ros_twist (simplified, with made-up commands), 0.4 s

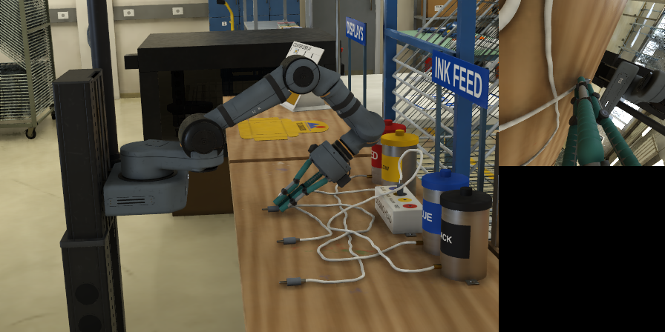R 403 -23 26, -77 -6 -63, -25 -89 39, 12. Base. Camera 250 -1930 636, 4 97 -25, 100 -5 -3

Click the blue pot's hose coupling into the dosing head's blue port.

twist: {linear: {x: 0.035, y: -0.003, z: 0.131}, angular: {x: 0.00, y: -0.43, z: 0.00}}
gripper: {position: 0.000}
cmd_vel: {linear: {x: 0.000, y: 0.000}, angular: {z: 0.000}}
